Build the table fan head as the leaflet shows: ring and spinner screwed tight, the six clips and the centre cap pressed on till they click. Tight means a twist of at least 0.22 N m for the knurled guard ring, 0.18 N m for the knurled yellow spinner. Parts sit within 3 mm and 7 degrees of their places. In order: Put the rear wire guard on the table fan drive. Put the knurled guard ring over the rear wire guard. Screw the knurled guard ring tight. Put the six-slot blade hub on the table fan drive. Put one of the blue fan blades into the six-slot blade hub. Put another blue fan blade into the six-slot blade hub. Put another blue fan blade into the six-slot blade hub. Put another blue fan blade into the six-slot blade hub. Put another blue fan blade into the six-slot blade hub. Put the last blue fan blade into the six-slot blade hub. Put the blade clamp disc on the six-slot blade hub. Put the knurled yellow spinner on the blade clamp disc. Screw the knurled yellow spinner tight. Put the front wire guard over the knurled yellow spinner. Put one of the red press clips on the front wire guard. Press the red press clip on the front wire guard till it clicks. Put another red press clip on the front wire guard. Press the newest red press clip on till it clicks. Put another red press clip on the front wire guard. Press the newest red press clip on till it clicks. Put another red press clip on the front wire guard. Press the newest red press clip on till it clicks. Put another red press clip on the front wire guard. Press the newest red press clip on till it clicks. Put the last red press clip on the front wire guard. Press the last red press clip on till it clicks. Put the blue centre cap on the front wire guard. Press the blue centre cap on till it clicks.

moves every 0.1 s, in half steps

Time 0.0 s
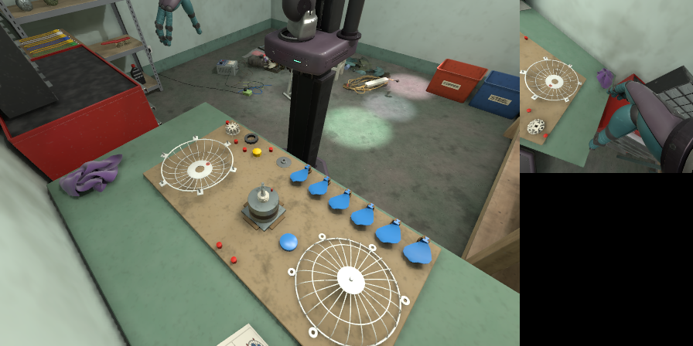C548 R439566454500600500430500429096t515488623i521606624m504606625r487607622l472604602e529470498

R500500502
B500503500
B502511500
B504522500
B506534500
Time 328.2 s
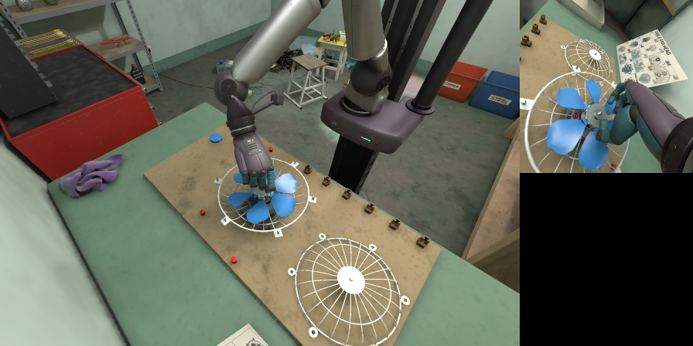C548 R497616346500600497542497409020t517522607i517571607m506543573r490541562l479539556e544515409

Rr500501503
Rr500500502l500500502
hold
Rl500500502
Rt500500501i500501502m500500501
Rt501495509i500508511m499501512
Rt502483516i502521517m499510532
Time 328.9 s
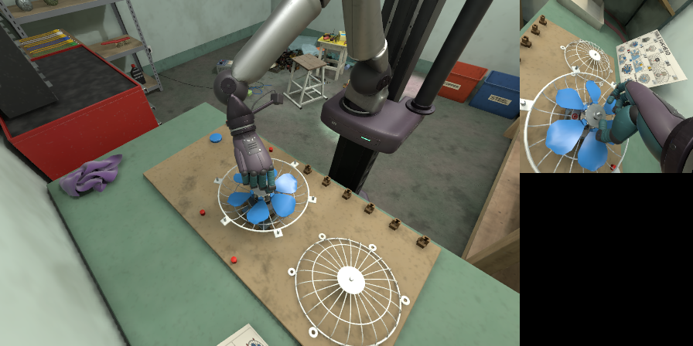C548 R497616346500600497542497409025t517520612i516577616m506543582r490541565l478539560e544515409

Rt500472515i503529513m499538547r500499501
Rt499472507i505524505m501559537
Rt498483501i504509500m501552517
Rt498493499i504503499
Rt498497499
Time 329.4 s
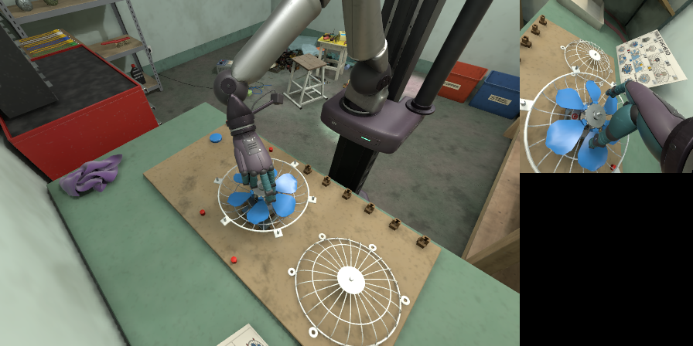C548 R497616346500600497542497409096t516489623i522601626m506605625r490540566l478539560e544515409

hold
hold
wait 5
R500484518500498500500t500515502i501493500m500491500
R499470540t500518502i501491500m500488500
R497460578500496500500t500516501i500491499m500488500
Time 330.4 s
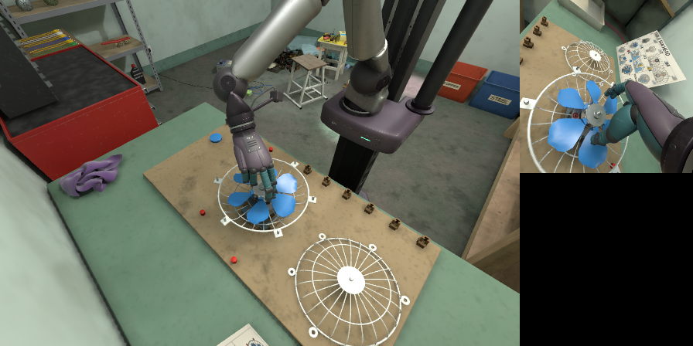C548 R497615347500600497542497409089t515496624i524597626m506601625r490540566l478539560e545514410

R494460612500494500500t500511500i500492499m500488500
R492470642502490500500t500512500i500489500m500488500
R489484656502488500500t500507500i500488500m500488500
R489508662504488498500t500505500i500495500m500494500
R489532658504488498500t500503500i500495500m500495500e484504526
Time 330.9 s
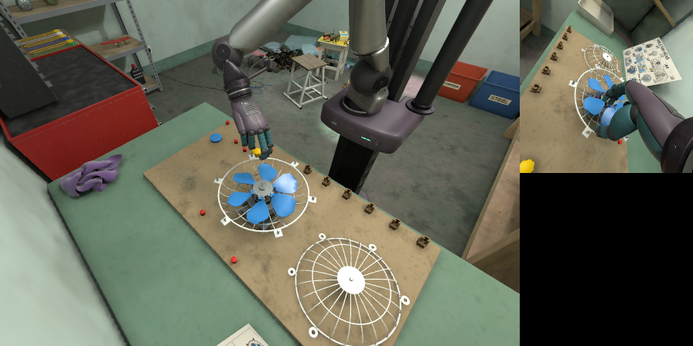C548 R495609375499600497548498412051t515514625i524580625m506581625r490540566l478539560e549510420

R492566644504486498500i500498500m500499500
R494594626502486500500t501510499i499494500m500494499r500500498l501500498
R496612604502488500500t500503500i500498500m500498500r500500499l501500500
R497616586502490500500t500498500i501500500r500500501
R497606568i500502500r500500501
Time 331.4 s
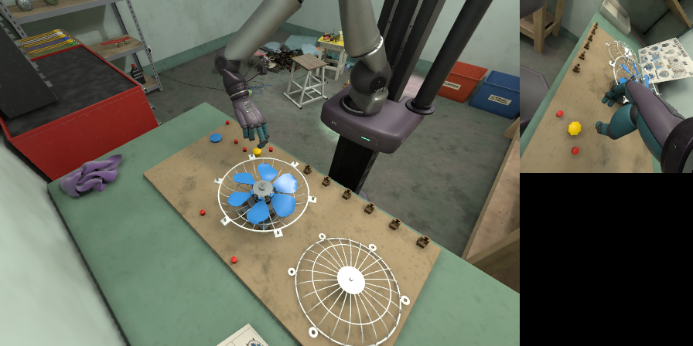C548 R493625399500600499555499416041t515521624i523576625m506577625r490540565l479539559e538515423

R499590554502494500500i500501500
R499566540
R502544528
R500524516
hold
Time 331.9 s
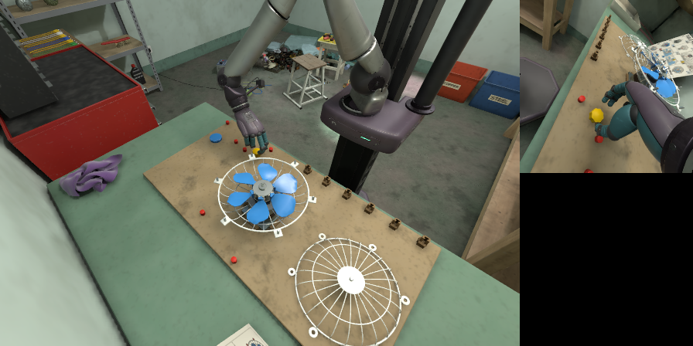C548 R493641409500600500557499418046t515516624i524577625m506577625r490540566l479539560e529522426

hold
R502500500
hold
hold
hold
hold
R502498500
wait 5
R504512500
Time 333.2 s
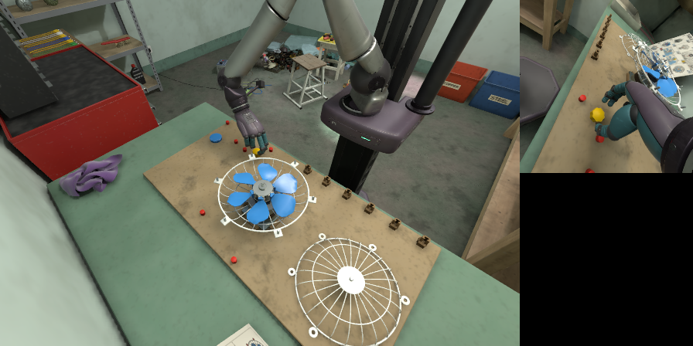C548 R493642409500600500557500418046t515516624i524577625m506577625r490540566l479539560e528522426

R504526500
R504536500
R502532500
R502520500
R502510500
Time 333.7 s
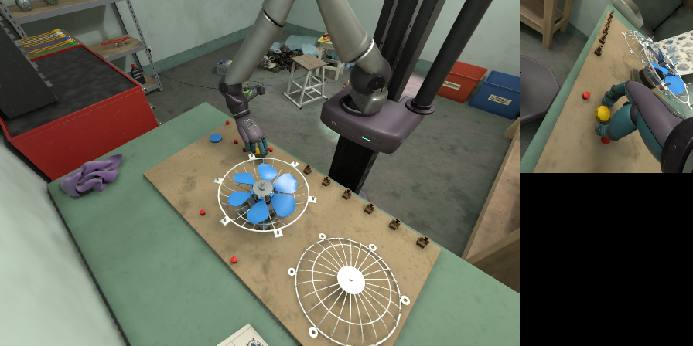C548 R493648408500600500557500418046t515516624i524577625m506577625r490540566l479539560e525525426

hold
hold
hold
Rt500505500i500495500m500495500
hold
Rt500505500i500495500m500495500
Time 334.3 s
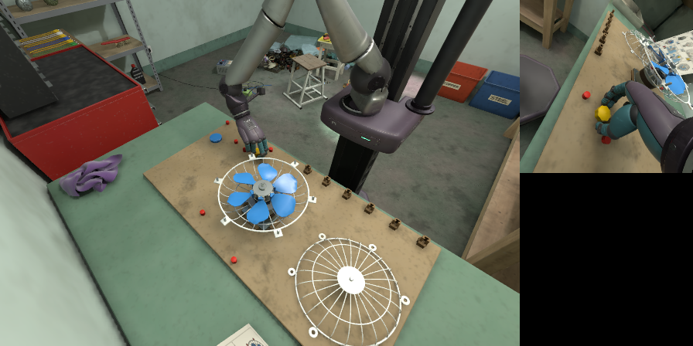C548 R493648408500600500557500418038t515520624i524573625m506573625r490540566l479539560e525525426

Rt500505500i500495500m500495500
Rt500504500i500495500m500495500
Rt500504500i500495500m500495500
Rt500505500i500495500m500495500
Rt500505500i500494500m500495500
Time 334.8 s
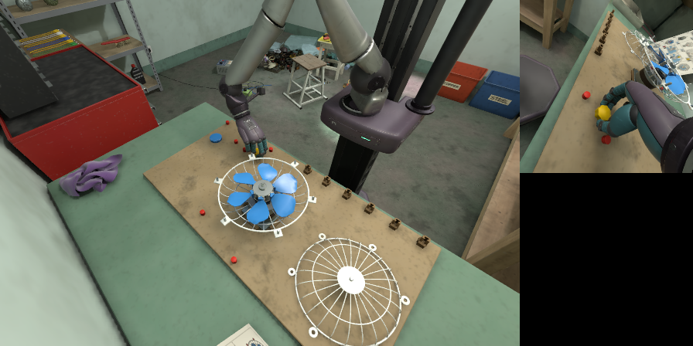C548 R493648408500600500557500418026t515525625i524566626m506566626r490540566l479539560e525525426

Rt500501500i500499500m500499500
Rt501508498i499497499m500497499r500500499l500500499
Rt501515496i499494498m500495497r500500497l500500497
Rt502519494i499491497m500492496l501500497
Rt501517495r500500497
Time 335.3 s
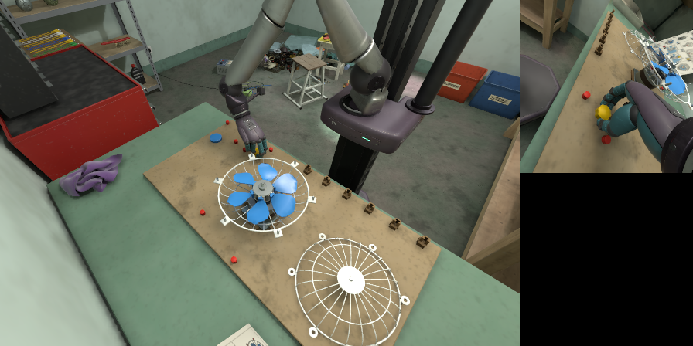C548 R493648408500600500557500418024t515527624i524566626m506565625r490540563l479539557e525525426

Rt501517495i498489497m500491497r500500497l501501497
Ri498490497
Rr500500497l500500498
Rr500500497l500500498
hold
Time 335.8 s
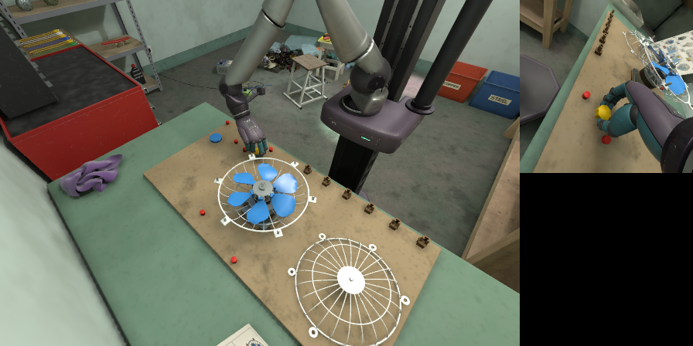C548 R493648408500600500557500418024t515527624i524565625m506565625r491540559l479540553e525525426

hold
R502486498r499501498l500501498e508494490
R502474494500498500500
R504450484500490500500
R504432472500480500500r500502499l500501499
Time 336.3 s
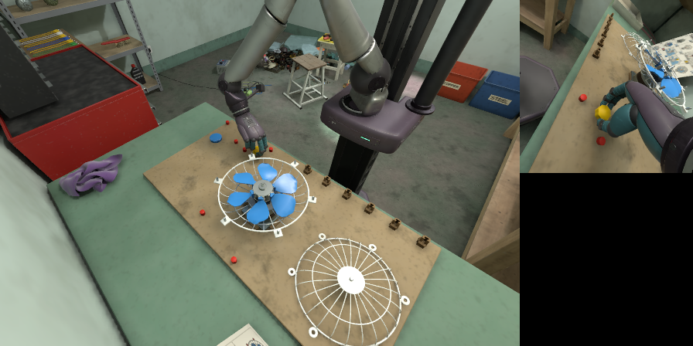C548 R493643407500600500560500420024t515527624i524565625m506565625r490541557l479541551e527523425

R505406456500466500500
R505386444500452500500
R507378436500442500500
R509380434500436500500
R509396432500434500500
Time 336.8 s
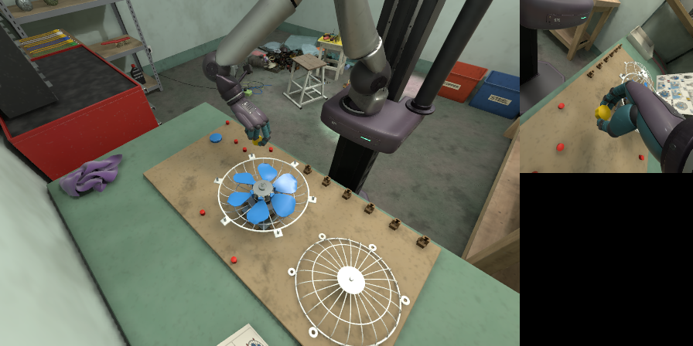C548 R494620395500600500584500446024t515527624i524565625m506565625r490542556l478541551e537516420

R507412424500432500500
R509436410500432500500
R510458394502432500500
R512478382502432498500e479528432
R512492374500434500500
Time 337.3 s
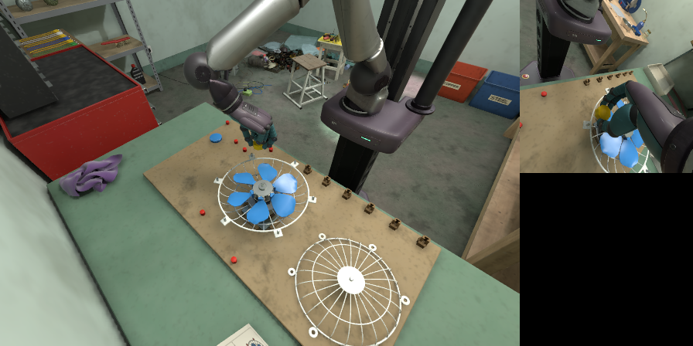C548 R496609375500600500600500493023t515527624i524565625m506565625r490542556l478541551e537518412

R512502374500440500500
R512506378500450500500
R512508394500462500500
R509508412500474500500
R507506436498484500500
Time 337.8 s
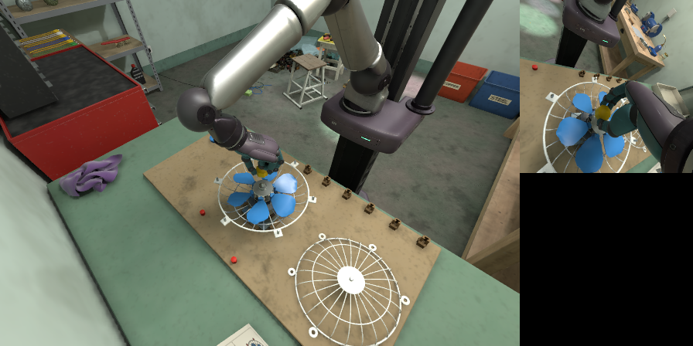C548 R498611353500600501597499522023t515527624i524565625m506565625r490542556l478541551e532527397

R505504456
R504500476
hold
hold
R500500502
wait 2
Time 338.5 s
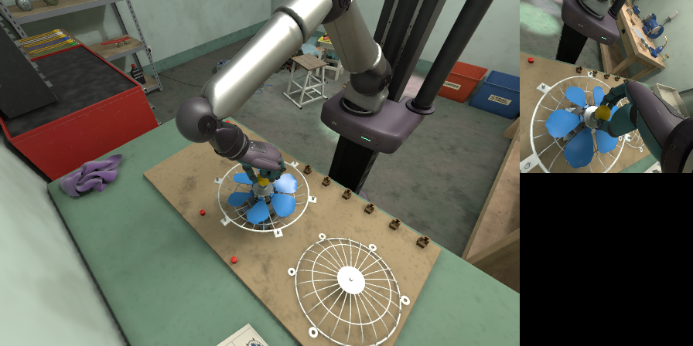C548 R498611347500600500597500526023t515527624i524565625m506565625r490542556l478541551e531529394

hold
hold
R500498504
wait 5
R500502502502500500500
R498506502504500500500
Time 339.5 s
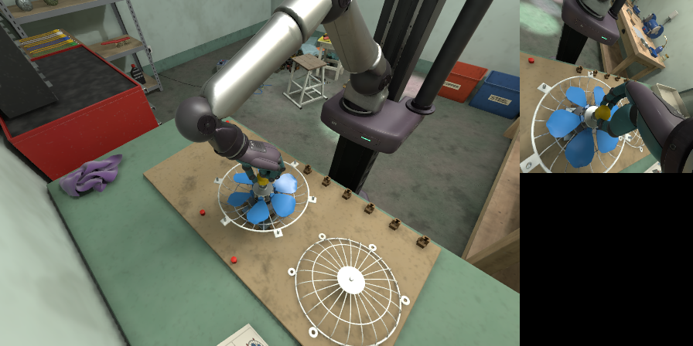C548 R498611347500600500597500526023t515527624i524565625m506565625r490542556l478541551e531529394

R498514502
R498516502
R500512502
hold
hold
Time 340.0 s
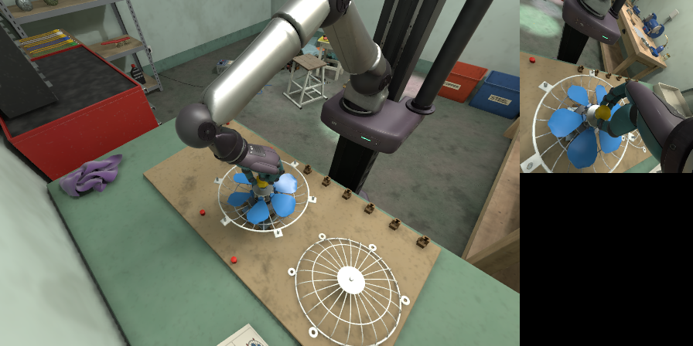C548 R498614347500600502597499526023t515527624i524565625m506565625r490542556l478541551e530531393

R502496502
R500488504
R500482504
R500482502
hold
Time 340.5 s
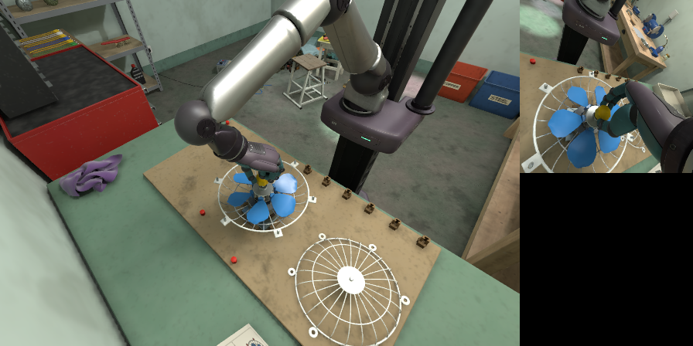C548 R498612347500600502597499526023t515527624i524565625m506565625r490542556l478541551e530530393

hold
hold
hold
R502498504
hold
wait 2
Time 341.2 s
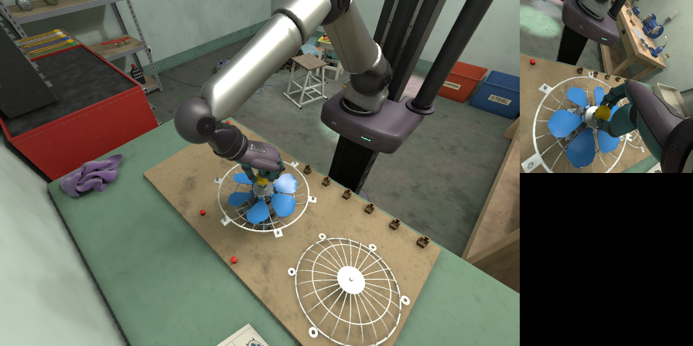C548 R498611347500600502597499526023t515527624i524565625m506565625r490542556l478541551e531530393

hold
R502502502
R502508500
R502514500
R502516500
R502512502
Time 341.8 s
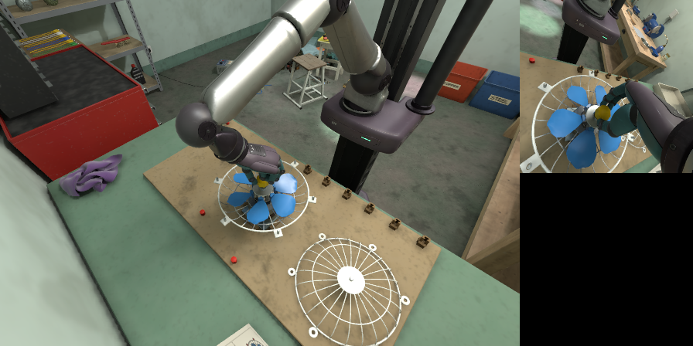C548 R498613347500600502597499526023t515527624i524565625m506565625r490542556l478541551e530530393

hold
hold
hold
R500506502
R500512502500502498500
R500512502500518498500
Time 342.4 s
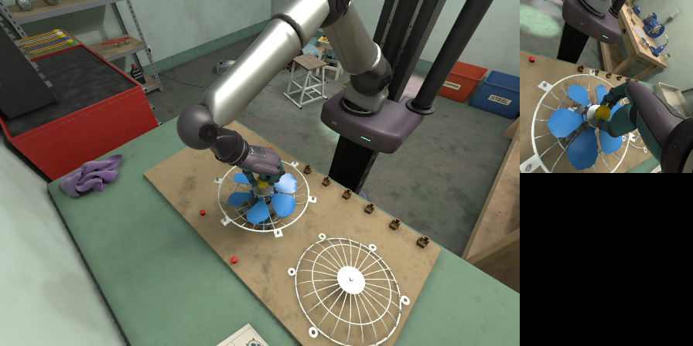C548 R498615347501600502597499525023t515527624i524565625m506565625r490542556l478541551e530531393

R500506502500538500500
R500500504500566500500
R502500504500586500500e513470534
R502500504500610500500
R502500504500624500500
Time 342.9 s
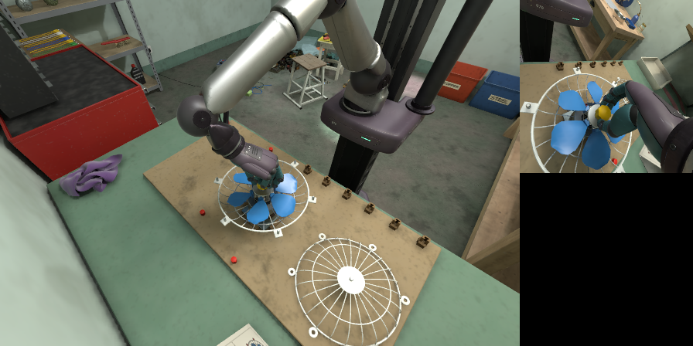C548 R498616347501600502599499488024t514526624i524565625m506565625r490542556l478541551e531527398

R502498504498636500500t503518495i499491498
R502498504498638500500
R502498504498640500500e583436545
R502498504500640500500
R502498504500640500500
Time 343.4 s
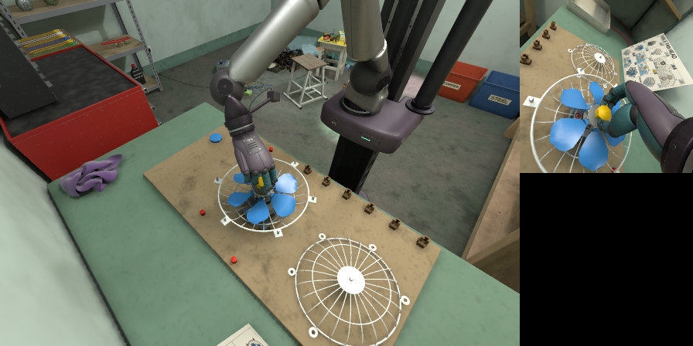C548 R498616347502600500547499412023t514526624i524565625m506565625r490542556l478541551e545514408

R502498504500638502500
R504498504500628502500t504518495
R504498504500616502500
R504500504500602502500
R504500502500584502500
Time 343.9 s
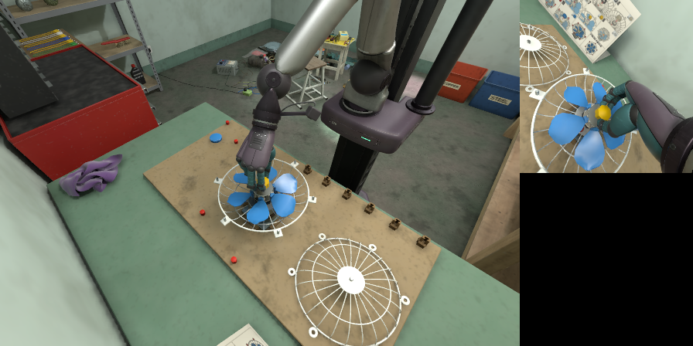C548 R498616347502600499452500412023t515527624i524565626m506565625r490542556l478541551e563507412

R504500502500570502500
R504500502500562502500
R504500502500558500500e569508439
R504500500500558500500e577516427
R504500500500562500500e585526415
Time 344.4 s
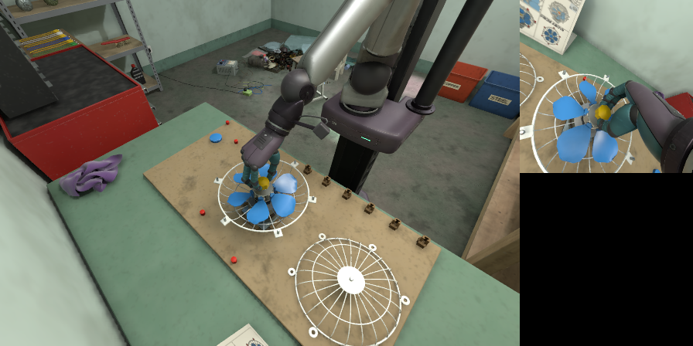C548 R498616347501600498420499440023t515527624i524565626m506565625r490542556l478541551e576507403

R504500500502564502500
R504500500502566502500e600550398
R502500500502574502500
R502498500502594500500
R502498500502614500500
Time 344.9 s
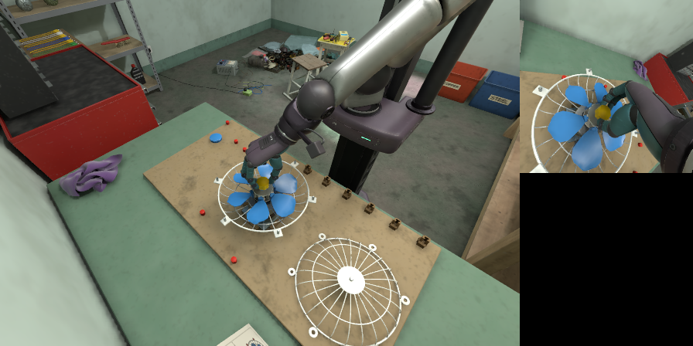C548 R498616347500600498401499485023t515527624i524565626m506565625r490542556l478541551e596518381

R502498498502630500500
R502498498502636502500
R502498498502640500500
R502498500502640500500
R500498500502640500500
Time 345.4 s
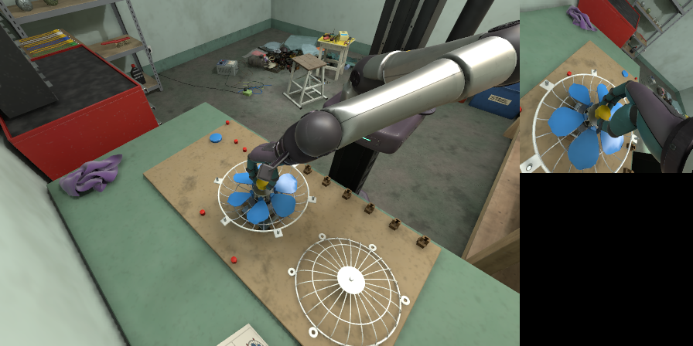C548 R498616347498600499436499577023t515527624i524565626m506565625r490542556l478541551e602547356

R500500500502636498500
R500498500500626498500t504518496i498490497
R500498500500612498500
R500498502500590498500
R500500502500568498500
